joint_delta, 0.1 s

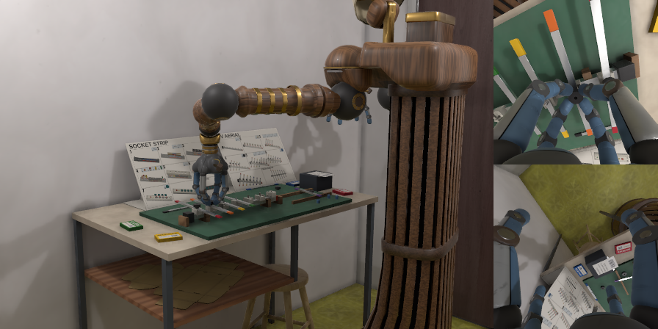R joints 102 116 -94 106 114 -79 -89, 450 -677 318, 0 0 -100, 0 100 0, 195, tips 0 -110 179, 109 0 179, 0 109 179, -109 0 179. L joints 64 93 -105 118 85 -75 -26, 580 323 88, 0 0 -100, -16 99 0, 21, tips 0 20 178, 20 -1 177, -1 -21 178, -21 1 178. Torso joints 342. Base. Camera -612 1918 573, 53 -83 -17, -84 -54 0

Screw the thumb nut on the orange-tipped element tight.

R500499498501498502501500 L497506494498504508265485t500487493i484502491m502518490r519498489 T503 B500500500
